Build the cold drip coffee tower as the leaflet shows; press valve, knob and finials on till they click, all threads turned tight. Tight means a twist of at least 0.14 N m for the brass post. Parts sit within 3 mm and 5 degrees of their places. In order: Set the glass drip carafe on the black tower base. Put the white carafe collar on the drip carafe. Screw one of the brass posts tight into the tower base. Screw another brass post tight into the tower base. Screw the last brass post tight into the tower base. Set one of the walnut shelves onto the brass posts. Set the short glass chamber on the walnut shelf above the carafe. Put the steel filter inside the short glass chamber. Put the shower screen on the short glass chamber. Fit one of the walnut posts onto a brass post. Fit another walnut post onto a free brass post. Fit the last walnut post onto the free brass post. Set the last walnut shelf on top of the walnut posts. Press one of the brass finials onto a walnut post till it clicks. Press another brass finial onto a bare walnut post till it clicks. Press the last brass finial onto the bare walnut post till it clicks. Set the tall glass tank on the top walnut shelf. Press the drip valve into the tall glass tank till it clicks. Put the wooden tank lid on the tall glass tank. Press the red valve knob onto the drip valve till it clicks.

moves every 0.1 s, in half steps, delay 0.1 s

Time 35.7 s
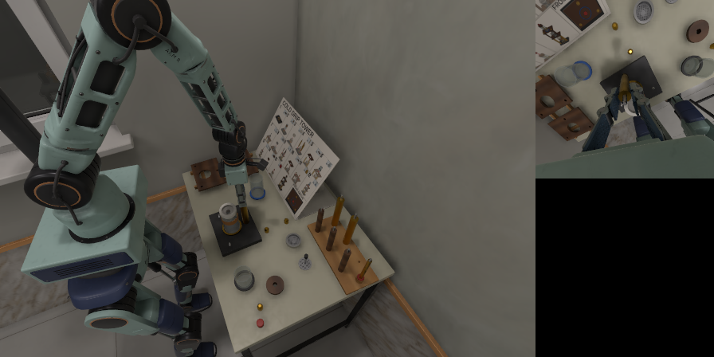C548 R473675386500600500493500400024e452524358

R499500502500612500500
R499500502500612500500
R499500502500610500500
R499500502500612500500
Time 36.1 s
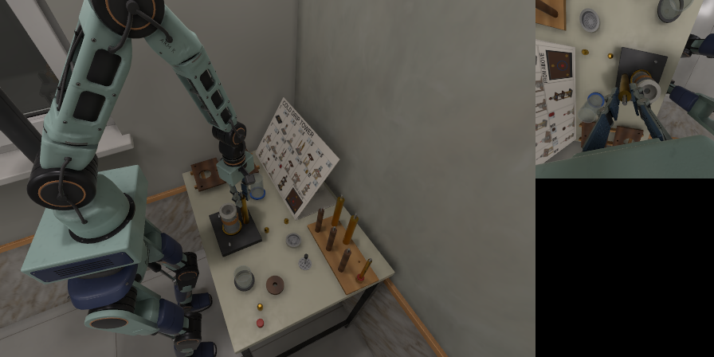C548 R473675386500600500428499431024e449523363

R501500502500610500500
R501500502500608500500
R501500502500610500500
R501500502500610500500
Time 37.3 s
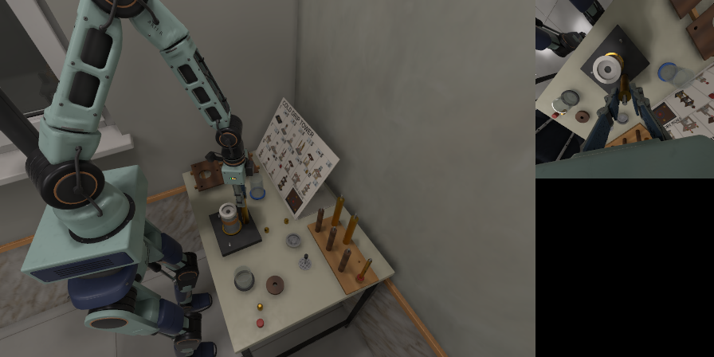C548 R472675386499600500530500595024e437525385

R502500501501610498500
R502500501501610498500
R502500501500612500500e470516542
R502500501500612500500
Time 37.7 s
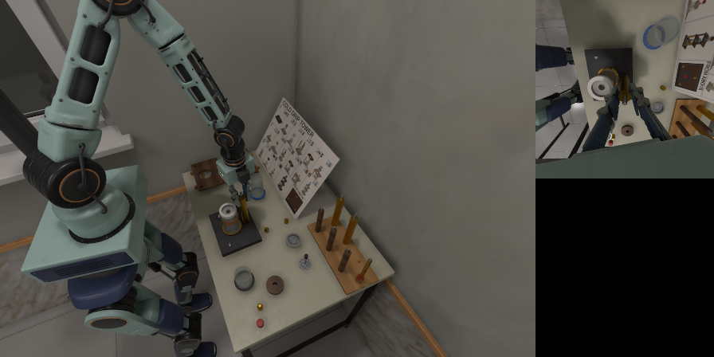C548 R472675386499600501591501541024e432528392

R502500501498612499500
R502500501498612499500
R500500500500600500500
R500500500500584500500
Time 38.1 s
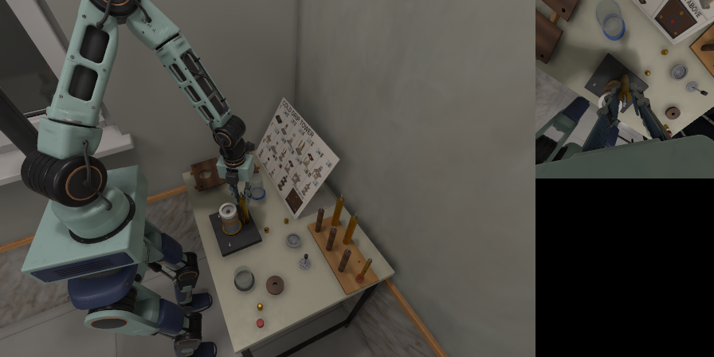C548 R473675387500600500591500460024e426532400

R500500500500556500500
R500500500500526500500
hold
hold
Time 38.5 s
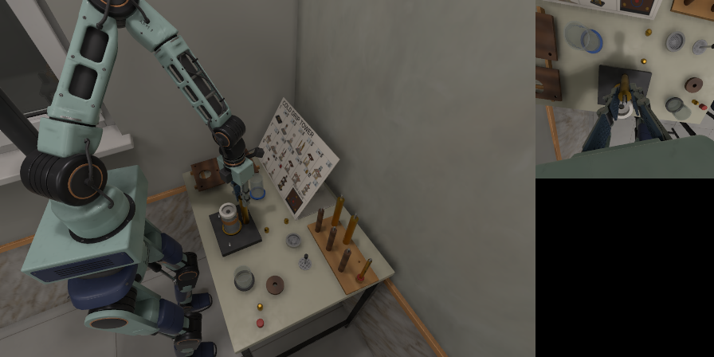C548 R473675386500600500572500431024e425533402

R500500500500498500512
hold
hold
R500500500
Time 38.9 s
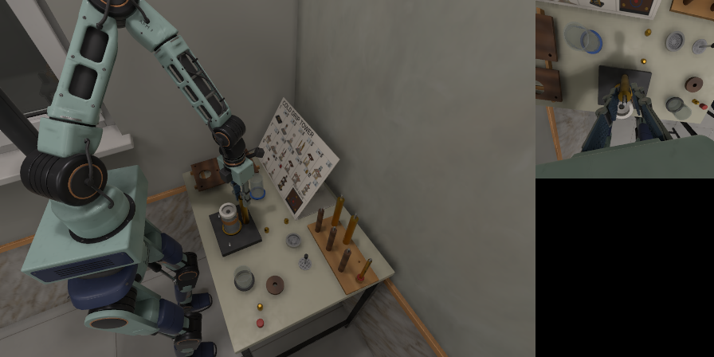C548 R473675387500600500572500431033e425533402

R500500500500496500500
R500500500500470500500
R500500500500438500500e509492488
R500500500498412499500
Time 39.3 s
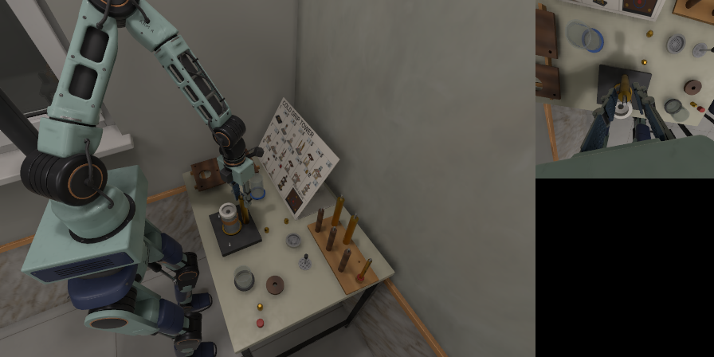C548 R473675387500600500583500444036e426532400

R499500502498398499500
R500500500500390500500
R501500498500388500500
R501500498500390500500
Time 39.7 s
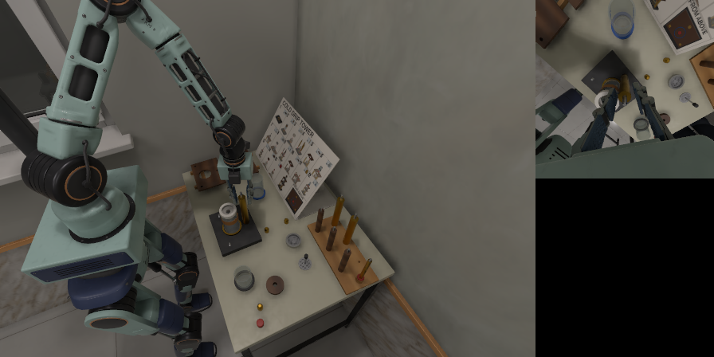C548 R473675387500600500600500507036e429529395

R500498500500388500500
R500498500500388500500
R500500500500388500500
R500500500500390500500
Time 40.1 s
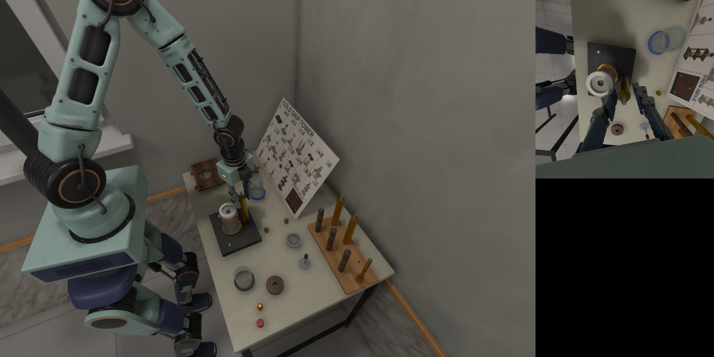C548 R473675387500600500552500585036e436525385

R500500500500388500500
R500500500500388500500
R500500500498392499500
R500500500498392499500
